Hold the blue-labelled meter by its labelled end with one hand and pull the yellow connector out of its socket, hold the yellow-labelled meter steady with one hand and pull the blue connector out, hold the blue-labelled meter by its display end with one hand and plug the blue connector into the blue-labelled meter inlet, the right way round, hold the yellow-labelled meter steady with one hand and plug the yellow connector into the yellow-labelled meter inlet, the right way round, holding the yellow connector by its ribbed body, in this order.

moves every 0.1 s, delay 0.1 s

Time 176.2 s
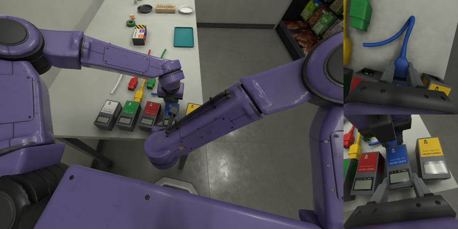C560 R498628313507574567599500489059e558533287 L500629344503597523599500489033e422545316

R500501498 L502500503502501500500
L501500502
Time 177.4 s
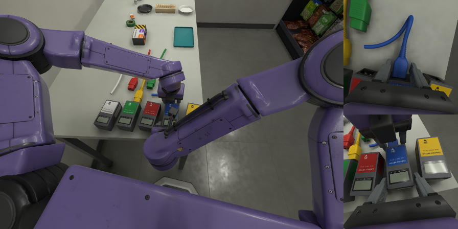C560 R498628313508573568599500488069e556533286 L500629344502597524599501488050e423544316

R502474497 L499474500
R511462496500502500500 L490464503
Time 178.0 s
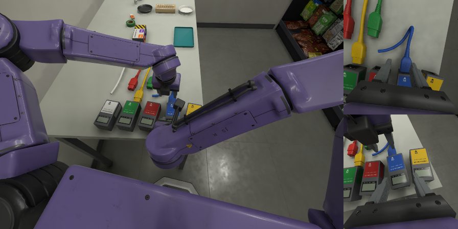C560 R503615311510574567599500485063e566526281 L494617346503597525599500487050e415540311

R539499497499507500500 L440501515501501500500
R525500498499505500500 L442504514501501500500
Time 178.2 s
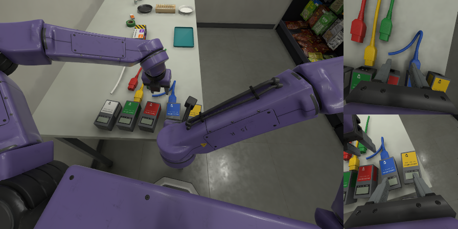C560 R511613310513574566598500481063e573524279 L485616348503597525599500487050e407540307

R513500499 L447507512
L456507511500501500500
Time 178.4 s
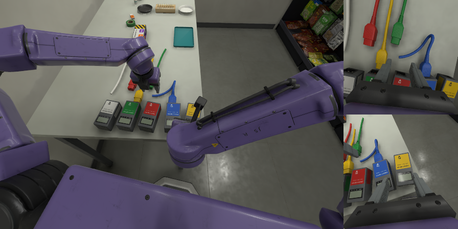C560 R516613310514575565598500478063e577524278 L476616350504597525599500486050e399542303

L465508509
L478505506
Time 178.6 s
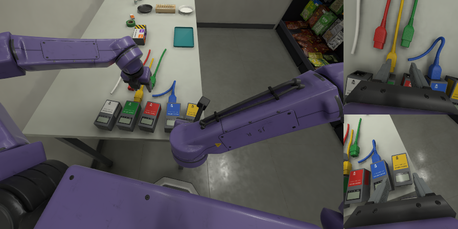C560 R518613310515575564597500477063e578524278 L468617352504597525599500486050e394545299

hold
hold
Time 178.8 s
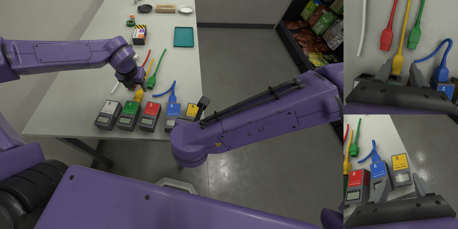C560 R518613310515575564597500477063e578524278 L463618353504597525599499485050e391546297

hold
hold
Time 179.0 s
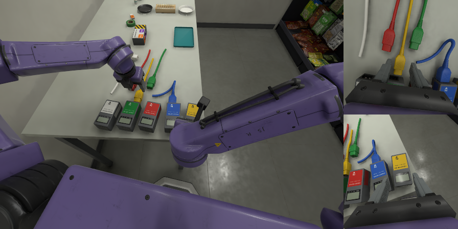C560 R518613310515575564597500477063e578524278 L462619353504597525599500485050e390547297

R503502508502500500503e498498499 L500505500
R505505517504499499500 L500512500
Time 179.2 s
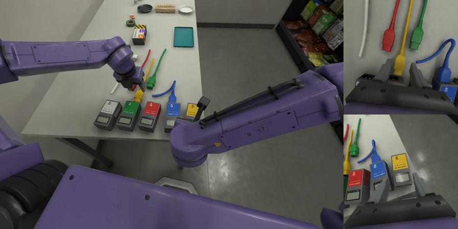C560 R518613310515575564597500477063e578524278 L462619353504597525599500485050e390547297

R508509529507499498500 L500521500500501500500
R510514534508499498500 L500527500
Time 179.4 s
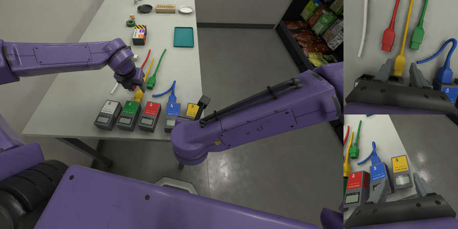C560 R519614313516573566597500477066e578524278 L462621353504597525599500485050e391547297

R509519529507499498500 L500527501
R506523519 L500524500
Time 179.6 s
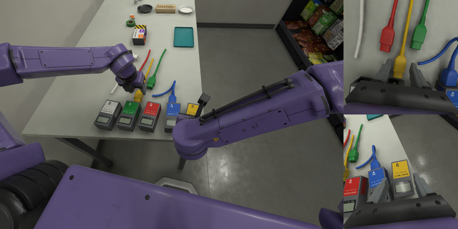C560 R520617319516570569597500477066e577524279 L462625353504597525599500485050e391548298

R503521509 L500518500
R501517504 L500513499
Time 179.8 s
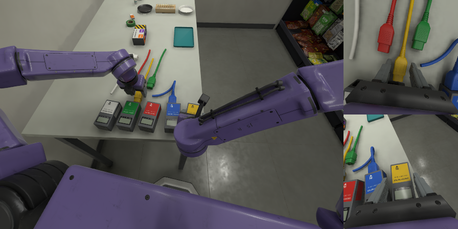C560 R521620321516568571598500478066e575526280 L462629353504597525599500484050e391549299

R500510501
hold
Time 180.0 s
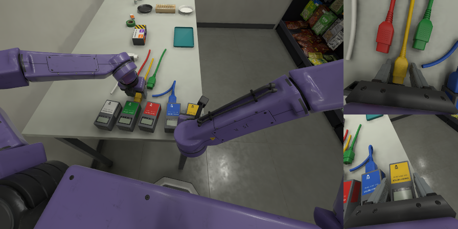C560 R521623322516568571598500478066e574528282 L462631353504597525599500484050e392550300

hold
R500500500500500500460 L500500500501500500460
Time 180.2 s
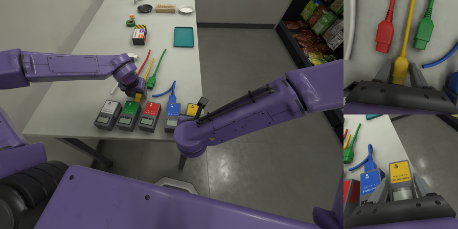C560 R521624322516568571598500478066e573529282 L462632353504597525599500484050e392550300

R500500500500500500460 L500500500500500500460
R500500500500500500460 L500500500500500500467
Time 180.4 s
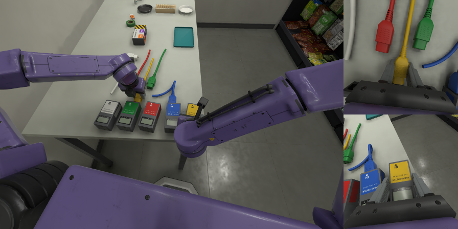C560 R521624322516568571598500478059e573529283 L462632353504597525599500484033e392550300

R500500500500500500490
R500500500500500500490 L501498500
R500500500500500500490 L502488500
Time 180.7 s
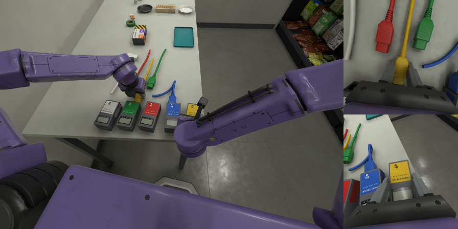C560 R521624322516568571598500478059e573529283 L462632353504597525599500484033e392550300

L505476500
L514462500
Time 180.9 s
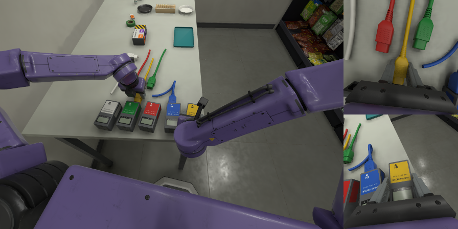C560 R521624322516568571598500478059e573529283 L462631353504597525599500484033e392550300

L525456499500501500500
L541464499
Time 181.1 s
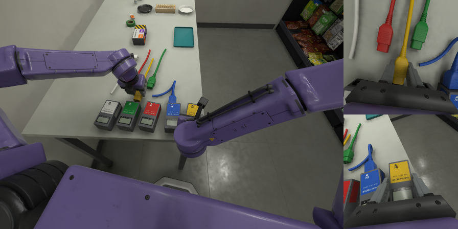C560 R521624322516568571598500478059e573529283 L464626353504597525599500485033e392548299

L555477499500502500500
L564491498500502500500
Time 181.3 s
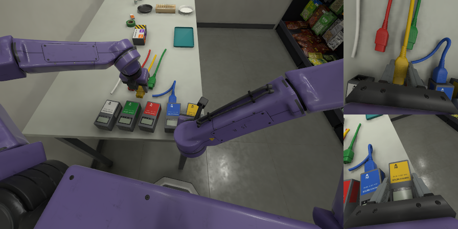C560 R521624322516568571598500478059e573529283 L469619353504597525599500484033e395545301

L568497498501502500500
L569499497501502500500
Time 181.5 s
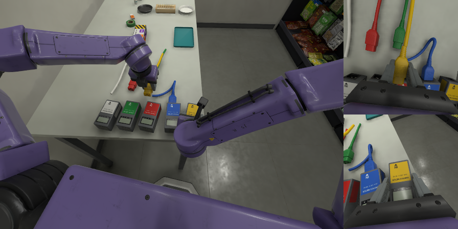C560 R521624322516568571598500478059e573529283 L479617353504597525599500483033e403542305

L569500498501502500500
L570500498501502499500
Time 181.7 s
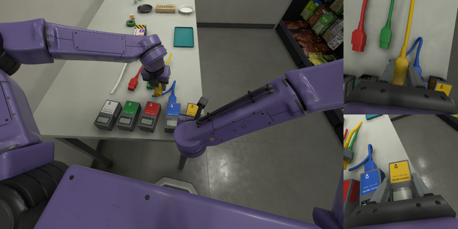C560 R521624322516568571598500478059e573529283 L490616353504597525598501482033e412540310

L569501498501502499500
L568505498501502499500
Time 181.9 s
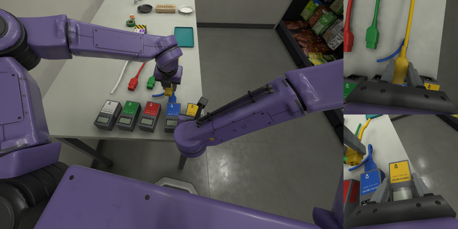C560 R521624322516568571598500478059e573529283 L501616353504597525598501481033e422540313

L564511498
L550522498500502499500
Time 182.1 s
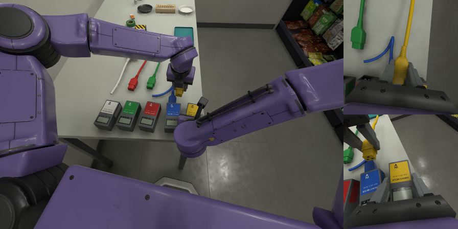C560 R521624322516568571598500478059e573529283 L512617352504597525598501480033e432540316

L534530499
L518531500
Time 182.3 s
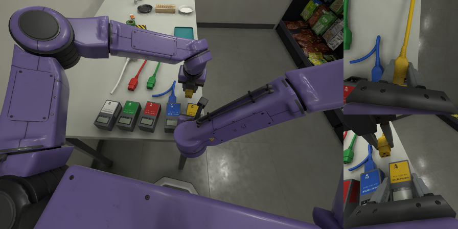C560 R521624322516568571598500478059e573529283 L521619352504597525598501479033e441542317

L508526501
L503517501
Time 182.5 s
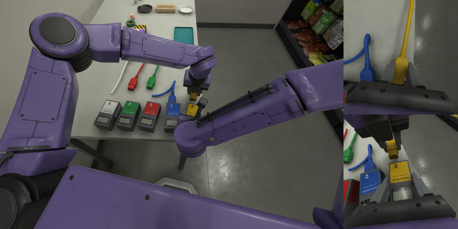C560 R521624322516568571598500478059e573529283 L525625352505597525598501478033e445545318

L501509500501500500500
hold
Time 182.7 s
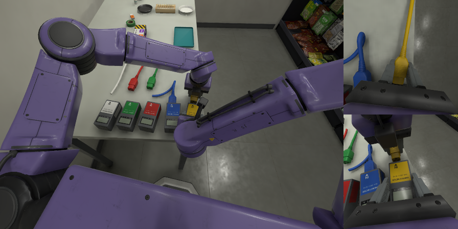C560 R521624322516568571598500478059e573529283 L526628352505597525598500478033e446547319

hold
hold
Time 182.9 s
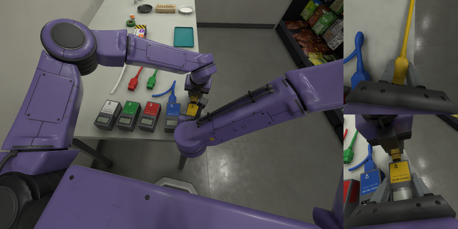C560 R521624322516568571598500478059e573529283 L526629352505597526598501478033e446548319

hold
L498500495499501500500
L496500491498501500500
